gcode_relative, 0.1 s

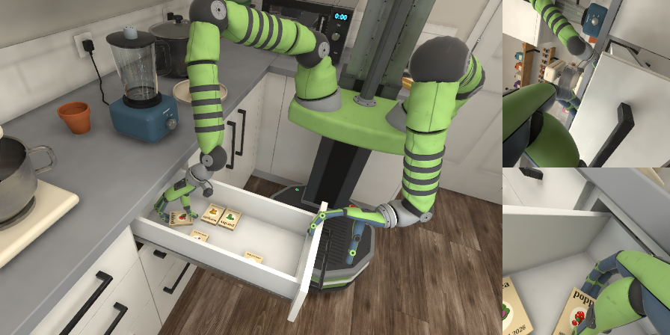R 599 -464 17, 0 0 -100, 52 -85 0, 73, tips 16 -4 144, 23 85 144, 6 85 144. L 573 0 101, 64 -37 -68, 2 89 -46, 118, tips 15 28 141, 23 -110 143, 6 -111 143. Camera 1079 -102 747, -72 -22 -65, -36 93 8

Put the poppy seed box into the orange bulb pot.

T1 G91 G1 X-1.9 Y0.9 Z0.3 A-0.1 B0.0 C4.1 S58.4
T2 M100 (middle) 0.3 0.5 1.1
